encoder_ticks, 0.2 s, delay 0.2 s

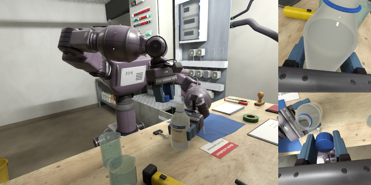R joints 126 64 -102 85 -75 73 -136, 763 -220 193, 19 -1 -98, 0 -100 1, 33. L joints 86 19 -58 54 136 -28 104, 799 -183 61, 23 -96 -18, -97 -23 0, 64. Torso joints 166. Camera 1182 -594 361, -81 52 -25, 56 83 -7
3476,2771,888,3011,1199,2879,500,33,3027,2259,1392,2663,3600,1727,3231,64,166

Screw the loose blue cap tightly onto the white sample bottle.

3470,2703,900,2941,1179,2863,509,23,3027,2260,1393,2664,3599,1727,3230,56,166
